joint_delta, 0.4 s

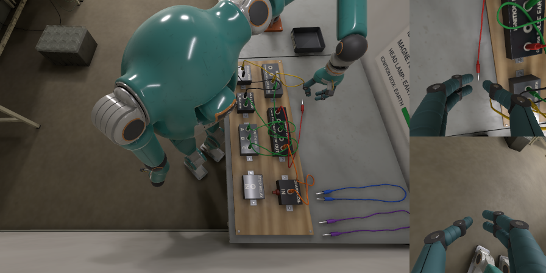R joints 21 -1 124 24 91 42 20, -128 -315 360, -67 7 -74, -38 82 43, 17, tips 0 -18 145, 12 16 146, -12 16 146. L joints 61 103 -56 132 91 -72 79, 333 356 894, 1 1 -100, -87 -50 -1, 16, tips 0 17 145, 12 -16 146, -12 -17 146. Torso joints 452. Base. Camera 357 -235 1580, -29 23 -93, 71 70 -5

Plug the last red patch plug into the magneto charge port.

R503497503508503499493501t500500500i500500501m500500501 L481427422470398545576501t500500500i500500500m500500500
